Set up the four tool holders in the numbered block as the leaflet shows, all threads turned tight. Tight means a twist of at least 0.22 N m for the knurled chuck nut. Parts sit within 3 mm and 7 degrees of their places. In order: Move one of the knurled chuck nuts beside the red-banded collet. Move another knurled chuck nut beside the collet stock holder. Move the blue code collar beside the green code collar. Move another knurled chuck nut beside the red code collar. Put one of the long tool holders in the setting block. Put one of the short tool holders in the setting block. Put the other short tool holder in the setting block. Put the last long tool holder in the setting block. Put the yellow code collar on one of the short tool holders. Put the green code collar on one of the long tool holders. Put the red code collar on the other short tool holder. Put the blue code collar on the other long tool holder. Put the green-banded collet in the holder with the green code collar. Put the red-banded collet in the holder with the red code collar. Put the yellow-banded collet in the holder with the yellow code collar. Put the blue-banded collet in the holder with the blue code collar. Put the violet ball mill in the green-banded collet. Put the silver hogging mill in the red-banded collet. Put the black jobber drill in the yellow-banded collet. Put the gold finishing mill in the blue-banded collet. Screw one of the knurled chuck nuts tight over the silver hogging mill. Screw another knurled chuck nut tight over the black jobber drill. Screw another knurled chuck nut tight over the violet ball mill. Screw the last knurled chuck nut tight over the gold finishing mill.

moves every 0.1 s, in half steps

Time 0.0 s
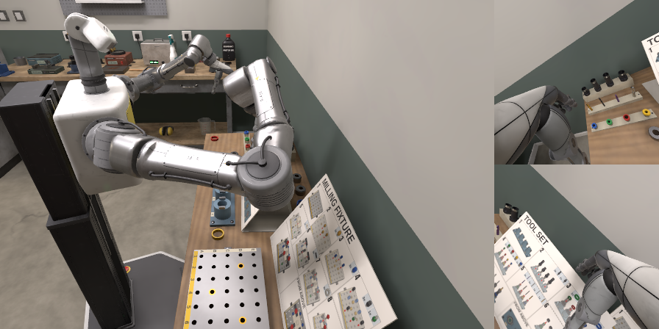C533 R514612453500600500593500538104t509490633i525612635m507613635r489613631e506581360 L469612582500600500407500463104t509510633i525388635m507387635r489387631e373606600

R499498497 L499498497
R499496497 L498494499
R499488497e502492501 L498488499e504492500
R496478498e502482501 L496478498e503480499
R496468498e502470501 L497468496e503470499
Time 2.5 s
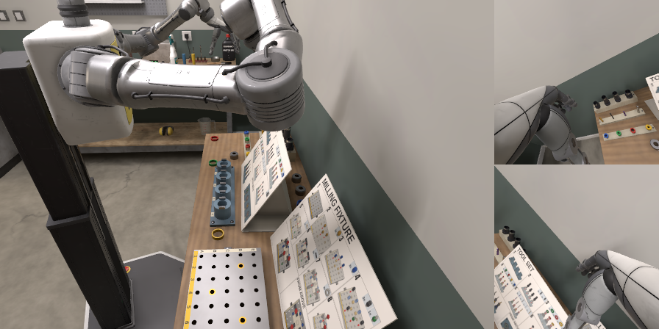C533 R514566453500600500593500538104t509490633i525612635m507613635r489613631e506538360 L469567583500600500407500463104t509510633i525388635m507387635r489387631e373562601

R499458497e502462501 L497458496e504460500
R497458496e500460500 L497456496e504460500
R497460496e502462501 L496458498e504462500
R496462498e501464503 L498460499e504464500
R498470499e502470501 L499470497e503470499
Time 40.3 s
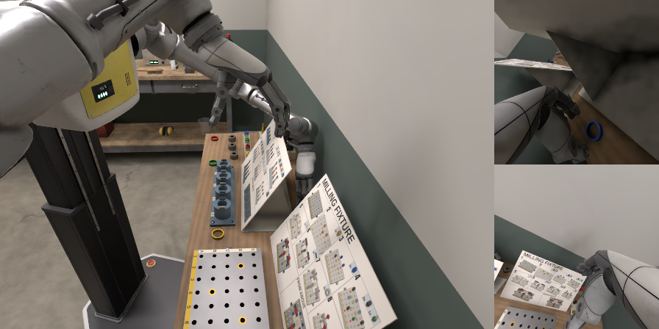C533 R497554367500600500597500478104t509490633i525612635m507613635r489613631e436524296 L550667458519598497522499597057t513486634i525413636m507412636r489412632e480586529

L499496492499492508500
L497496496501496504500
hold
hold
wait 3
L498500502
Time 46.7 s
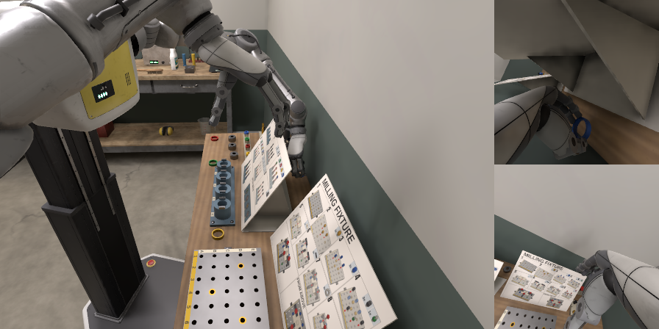C533 R497554367500600500597500478104t509490633i525612635m507613635r489613631e436524296 L550664489538592490542492590036t514475634i525423635m506424635r489428632e488554544

L499484557500494498500t500492498e484494525
L499482557500492500500t500492498
L499478557502492500500t500492498
L497476557502492502500t500492499
L497472555500490502500t500492499
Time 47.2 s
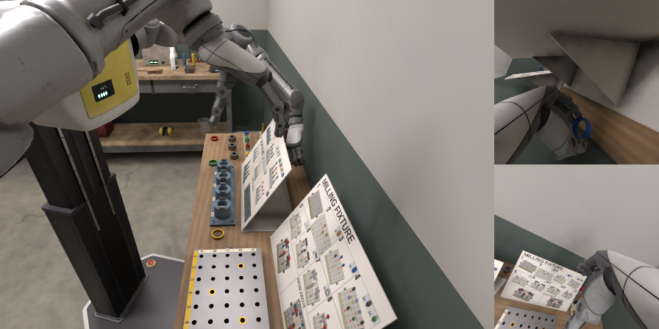C533 R497554368500600500597500478104t509490633i525612635m507613635r489613631e436524296 L551659505539592493536492593036t514475634i525423635m506424635r489428632e483550552

L497470555498490502500t500492499
L495470556499490504500t500492498e489482518
L495468556499492504500t500492498
L493466556501492506500t500492498
L491466556499492506500t500492499
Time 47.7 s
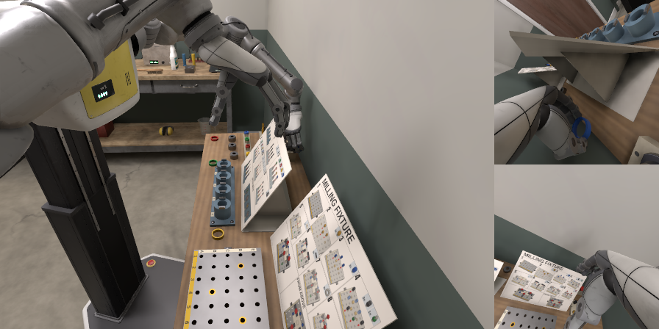C533 R497554368500600500597500478104t509490633i525612635m507613635r489613631e436524296 L550652520536593496528493596036t514475634i525423635m506424635r489428632e478545559

L489466556499494508500t499492499
L485464557499496508500t499492499
L483462557499496508500t499492498
L479464556497496509500t499492498e490482512
L475464559497496509500t499492498
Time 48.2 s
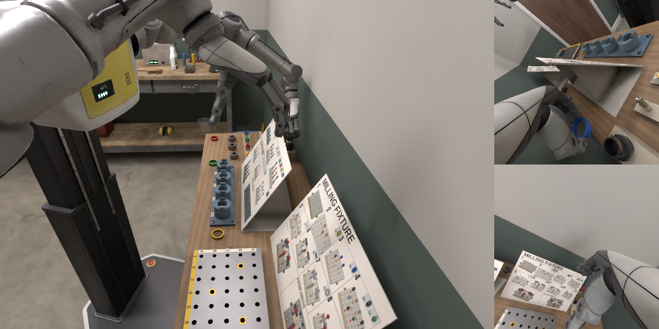C533 R497554368500600500597500478104t509490633i525612635m507613635r489613631e436523296 L546643535529596496524497597036t514475634i525423635m506424635r489428632e473540565

L463464563497496509500t500491498i499506499m500503499e470490525
L446462567497498509500t499492499i499505499e461488533
L426468569497498509500t499491499i499506499e451474536
L411476561499496506500t500490498i499507499e445464537
L396490547499496504500t500488498m500503499e441462536
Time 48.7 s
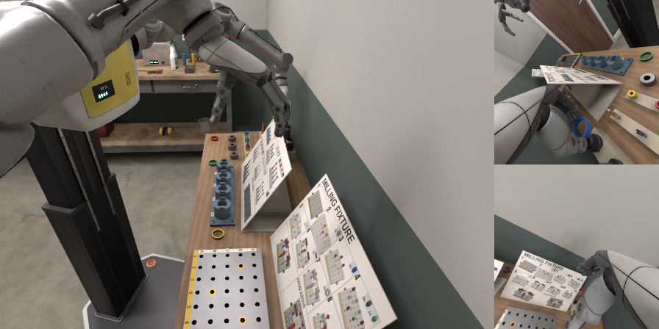C533 R497554368500600500597500478104t509490633i525612635m507613635r489613631e436524296 L531635552523597495521500598035t514475634i525423635m506424635r489428632e460532574

L390500536t500488498
L386512522t500488498m500504499
L386518512500500502500t499489498
L385526502t499491498m500503499
L388532496501502504500t499492498i499506499
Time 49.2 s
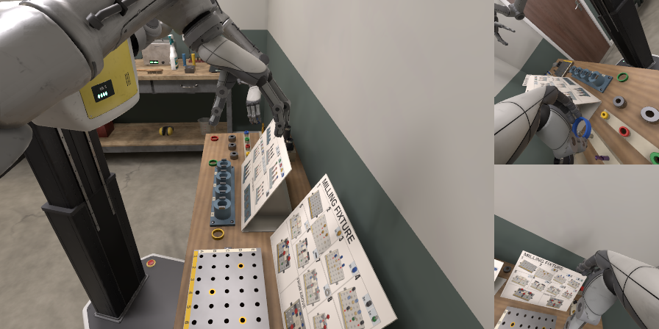C533 R497554368500600500597500478104t509490633i525612635m507613635r489613631e436524296 L502639559522597495520500598035t514475634i525423636m506424635r489428632e445523582

L391536489501504504500t499491498i499507499
L390540485501506504500t499491498i500506499
L394544481501506504500t499492498i500505499e490502504
L397548478501506506500t499492498e494510503
L403556479501506506500t499491498i499506499e491526506
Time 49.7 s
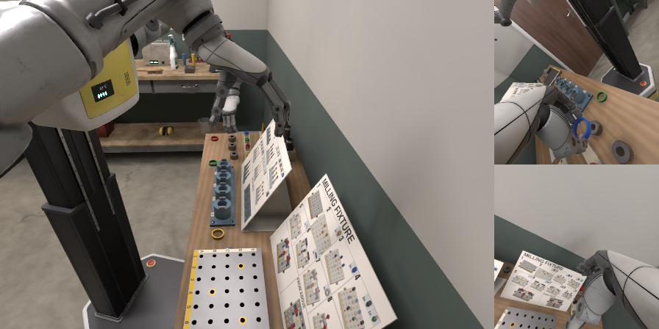C533 R497554368500600500597500478104t509490633i525612635m507613635r489613631e436524296 L475651555519598495524500597035t514475634i525423636m506424635r489428632e440522583

L405564479501506506500t499492499i499505499e483544509
L420576482501506504500t499492499e478566512
Re500500500 L437588486500506502500t499491498i499506499e473582508
L460584490t499491498i499505499e473582506
L481570493502500500500t499490498i499506499e476572502
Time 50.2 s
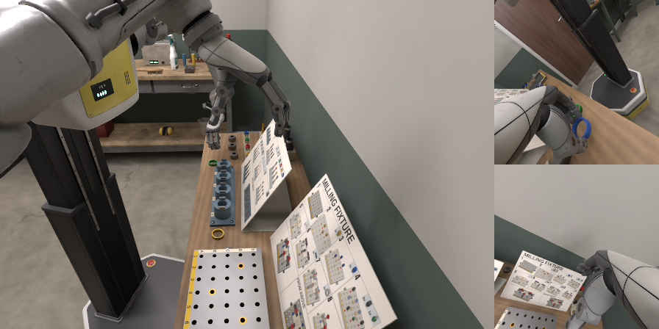C533 R497554368500600500597500478104t509490633i525612635m507613635r489613631e436524296 L457669551515599495529501596035t514475634i525423636m506424635r489428632e434539586

L496544499t499489498i499507499e488552498
L498526498t499488498m500503499e495530497
L498516498t499490498e496518499
L498508498t498493499i500505499e498516498
L498502500t498493499e498506500
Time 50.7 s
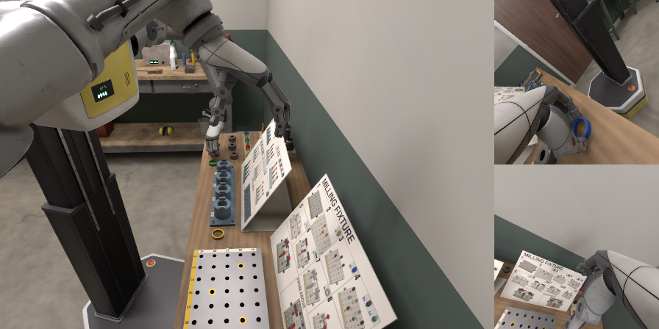C533 R497554368500600500597500478104t509490633i525612635m507613635r489613631e436524296 L456680551515599495528500596035t514475634i525423636m506424635r489428632e431548586

Lt498493499e498502500
Lt498492498i499505499m501502499
Lt499491498
Lt498491498m500502500
Lt498492498
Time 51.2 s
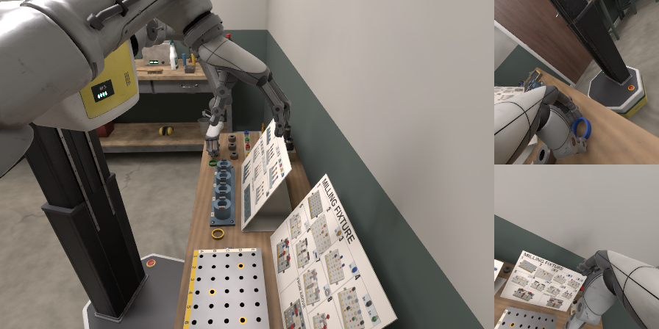C533 R497554368500600500597500478104t509490633i525612635m507613635r489613631e436524296 L456680551515599496528500596036t514475634i525423636m507424634r489428632e431548586

Lt498492498
L500498498t498492498
Lt498492499
Lt498492499
Lt498492499
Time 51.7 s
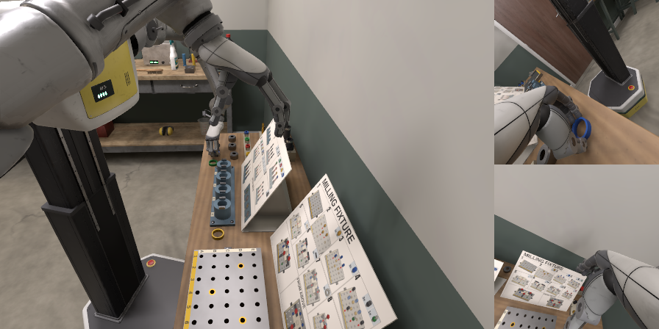C533 R497554368500600500597500478104t509490633i525612635m507613635r489613631e436524296 L456680551515599496529500596036t514476634i525423636m506424635r489428632e431548586

Lt498492498
Lt499495499i500503499m500501499
L498498498500498500500t500499500i500501500m500501500
Lt500501500i500499500m500499500r500499500
hold
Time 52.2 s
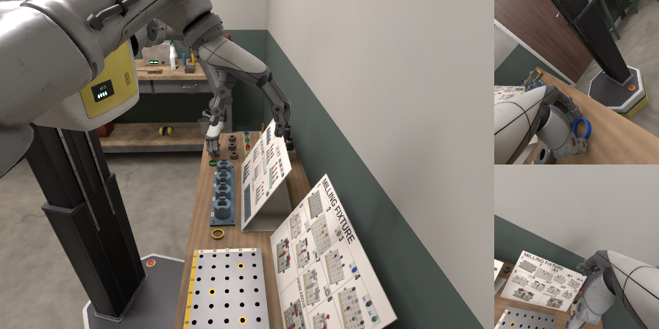C533 R497554368500600500597500478104t509490633i525612635m507613635r489613631e436524296 L456680551515599496528500596037t514477634i525422636m506424635r489428632e431548586

Lt500501500i500499500m500499500r500498500
Lt500501500i500499500m500498500r500498500
L498496498t499504500i500496500m500496500r500496500
L498492498t499507500i500493500m500492500r500490500
L498480498t499508500i500492500m500491500r500487500
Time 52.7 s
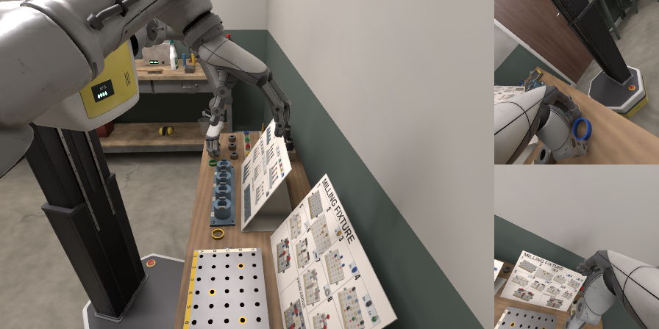C533 R497554368500600500597500478104t509490633i525612635m507613635r489613631e436524296 L456679551515599496528500596044t514480634i525419636m506420635r489424632e431547586

L500460500r500489500
L511436502
L527414506500498498500
L548406509500496498500
L567412516498496498500
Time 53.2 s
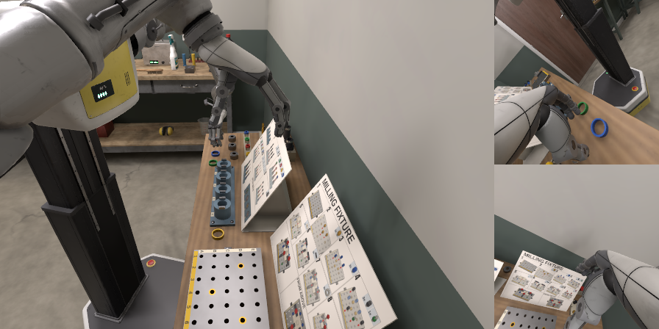C533 R497554368500600500597500478104t509490633i525612635m507613635r489613631e436524296 L462662552516599496526499597058t513486634i525412636m506412635r489411632e431532587

L584424519497494496500
L594436519497494494500
L598444519499494494500e525484492
L600448518499494496500e525500494
L603452514499494496500e523510494
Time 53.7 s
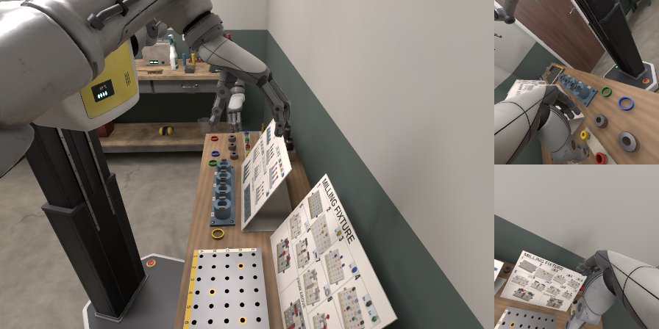C533 R497554368500600500597500478104t509490633i525612635m507613635r489613631e436524296 L486646557520598496521500598058t513486634i525412636m506412635r489411632e436525585

L603458510499496496500
L606462505499496496500
L609466499
L610472490
L610478478501500496500e557548477
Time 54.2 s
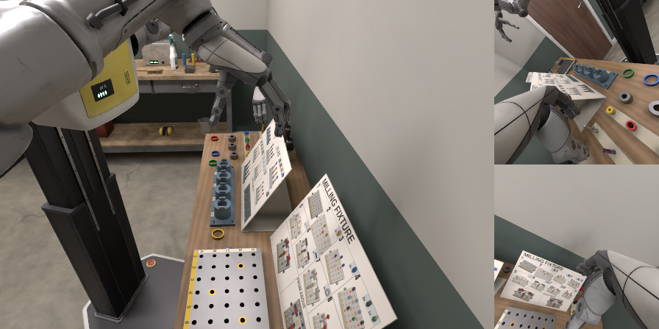C533 R497554368500600500597500478104t509490633i525612635m507613635r489613631e436524296 L515637558521598495519501598058t513486634i525412636m506412635r489411632e444534582

L608488466e570548467
L602498453503502495500e571556462
L592508441503504495500e566556457
L574526429505504491500e558552458
L559530426504504489500e550540460
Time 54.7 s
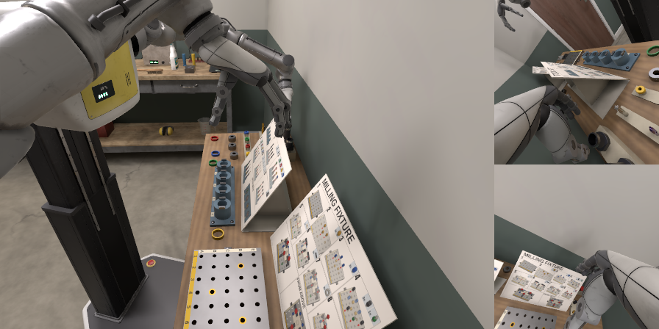C533 R497554368500600500597500478104t509490633i525612635m507613635r489613631e436524296 L541638545524597496521499598058t513486634i525412636m506412635r489411632e461546573

L537534427502504489500
L524532433502504489500
L515532439502504489500
L511532440503504491500
L507532440503504491500
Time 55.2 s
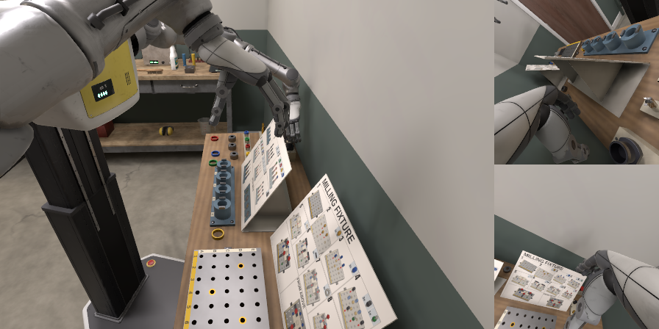C533 R497554368500600500597500478104t509490633i525612635m507613635r489613631e436524296 L549647528531595497525495597058t513486634i525412636m506412635r489411632e467554566

L507530440501506492500
L505530441501508492500e522526474
L503530441501508494500
L499528441501508496500
L499524443501510496500
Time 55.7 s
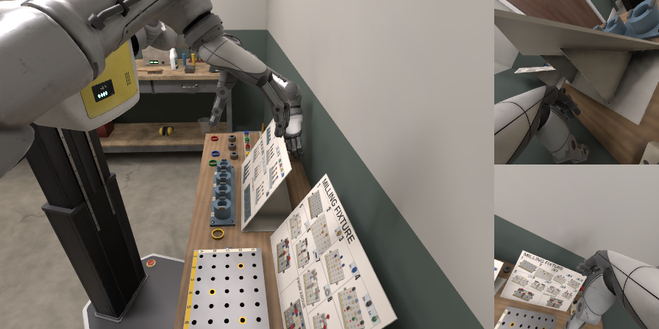C533 R497554368500600500597500478104t509490633i525612635m507613635r489613631e436524296 L550655513536593496530492595058t513486634i525412636m506412635r489411632e471561561

L499524441501510496500
L499524441499510496500
L497522444499510496500e521522468
L497518442502510498500
L497514442502508498500
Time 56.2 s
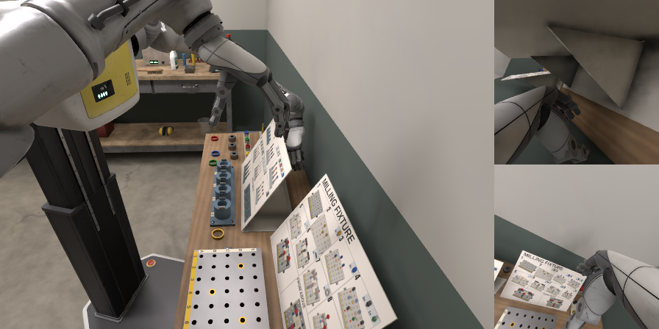C533 R497554368500600500597500478104t509490633i525612635m507613635r489613631e436524296 L551662498538592493539491592058t513486634i525412636m506412635r489411632e476566554

L497512442502508500500
L496508440502506500500
L498504439502506500500
L496502440e523506466
L498498439502502500500
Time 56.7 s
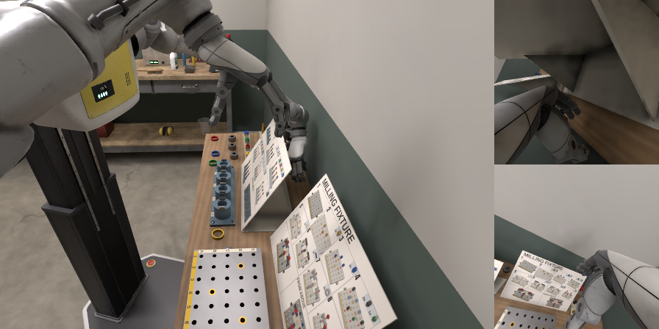C533 R497554367500600500597500478104t509490633i525612635m507613635r489613631e436524296 L550665482538592492544489589058t513486634i525412636m506412635r489411632e480569546

L498496439502500500500
L498496439502498502500
L498494439
L500494439500498502500
L500496439500496502500
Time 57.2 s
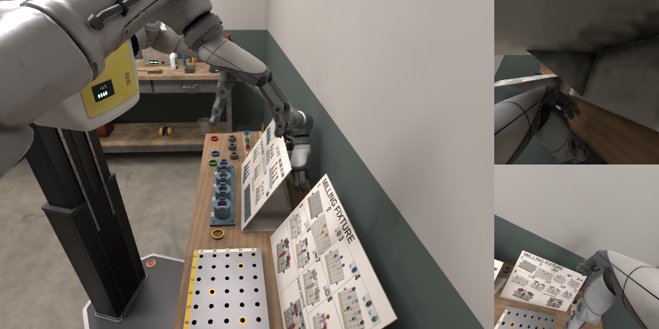C533 R497554367500600500597500478104t509490633i525612635m507613635r489613631e436524296 L551664467537593494543489589058t513486634i525412636m506412635r489411632e485570538

L500496439500496502500e524504458
L501496441500496502500
L503496441499496504500
L501500441499494504500
L500500439497494505500
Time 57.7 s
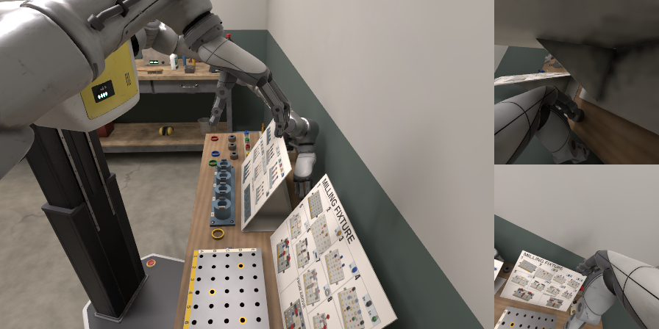C533 R497554367500600500597500478104t509490633i525612635m507613635r489613631e436524296 L551664453534594495540490591058t513486634i525412636m506412635r489411632e490572527

L501500441497494505500
L503498443495492507500
L503500445495490507500
L504500447493488509500e512508447
L504498459493488509500
